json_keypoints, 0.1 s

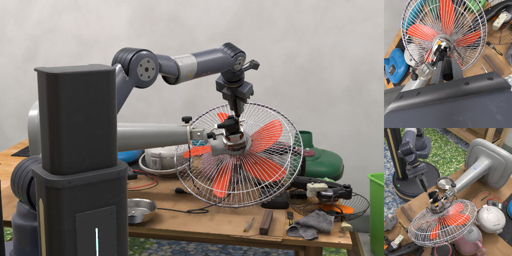R 206 -707 358, 41 -47 -78, -90 -33 -27, 21. Camera -1120 416 683, 79 -57 -22, -58 -82 1
{"arm": {"points": [156.7, -650.5, 452.1, 223.9, -700.2, 363.7, 187.3, -713.6, 352.6]}}

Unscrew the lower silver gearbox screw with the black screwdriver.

{"arm": {"points": [156.8, -651.4, 452.4, 214.9, -704.4, 361.1, 196.6, -711.0, 355.6]}}
